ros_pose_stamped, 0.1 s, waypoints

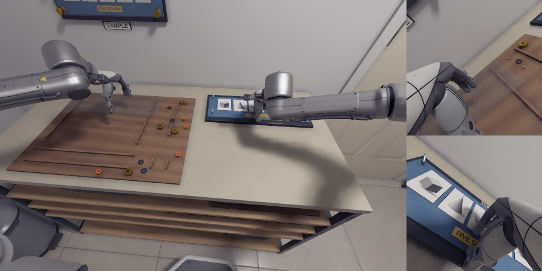R 711 -151 20, 0 -3 -100, 100 0 0, 12, tips 16 31 123, 18 71 124, 7 47 79, -11 43 70. L 641 384 102, 0 0 -100, -100 9 0, 89, tips 10 2 134, 26 -104 135, 7 -103 136, -11 -44 71. Base. Camera 134 10 515, 66 7 -75, 11 -99 0
right_pose: {position: {x: 0.7114, y: -0.1506, z: 0.0202}, orientation: {x: 0.708, y: 0.706, z: -0.009, w: 0.012}}
right_gripper: {position: 0.0122}
right_thumb: {thumb_x: 0.0163, thumb_y: 0.0305, thumb_z: 0.1226}
right_index: {index_x: 0.0176, index_y: 0.0712, index_z: 0.1241}
right_middle: {middle_x: 0.0068, middle_y: 0.0466, middle_z: 0.0786}
right_ring: {ring_x: -0.0107, ring_y: 0.0432, ring_z: 0.0698}
left_pose: {position: {x: 0.6406, y: 0.3842, z: 0.1018}, orientation: {x: 0.673, y: -0.740, z: 0.000, w: 0.001}}
left_gripper: {position: 0.0891}
left_thumb: {thumb_x: 0.0100, thumb_y: 0.0018, thumb_z: 0.1338}
left_index: {index_x: 0.0257, index_y: -0.1036, index_z: 0.1355}
left_middle: {middle_x: 0.0067, middle_y: -0.1034, middle_z: 0.1358}
left_ring: {ring_x: -0.0108, ring_y: -0.0436, ring_z: 0.0709}
base: {forward: 0.0000, left: 0.0000, turn_left: 0.000}

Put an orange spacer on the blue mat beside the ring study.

right_pose: {position: {x: 0.7108, y: -0.1490, z: 0.0268}, orientation: {x: 0.708, y: 0.706, z: -0.009, w: 0.012}}
right_gripper: {position: 0.0125}
right_thumb: {thumb_x: 0.0161, thumb_y: 0.0303, thumb_z: 0.1226}
right_index: {index_x: 0.0175, index_y: 0.0711, index_z: 0.1240}
right_middle: {middle_x: 0.0068, middle_y: 0.0466, middle_z: 0.0803}
right_ring: {ring_x: -0.0107, ring_y: 0.0436, ring_z: 0.0712}
left_pose: {position: {x: 0.6406, y: 0.3841, z: 0.1019}, orientation: {x: 0.673, y: -0.740, z: -0.001, w: 0.001}}
left_gripper: {position: 0.0892}
left_thumb: {thumb_x: 0.0099, thumb_y: 0.0010, thumb_z: 0.1338}
left_index: {index_x: 0.0256, index_y: -0.1031, index_z: 0.1355}
left_middle: {middle_x: 0.0067, middle_y: -0.1037, middle_z: 0.1358}
left_ring: {ring_x: -0.0108, ring_y: -0.0439, ring_z: 0.0702}
base: {forward: 0.0002, left: -0.0007, turn_left: 0.000}
